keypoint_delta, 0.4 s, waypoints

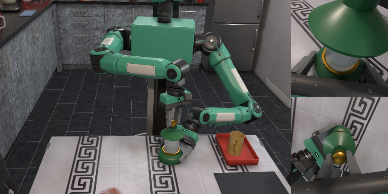R 121 607 1023, -1 100 0, -85 0 -53, 30. L 121 758 1024, -60 49 -63, -72 0 69, 101. Base. Camera 779, 1 44 90, 100 -2 0

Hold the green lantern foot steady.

R500502501474501481526501514 L501501499506499495491500508 B500500500
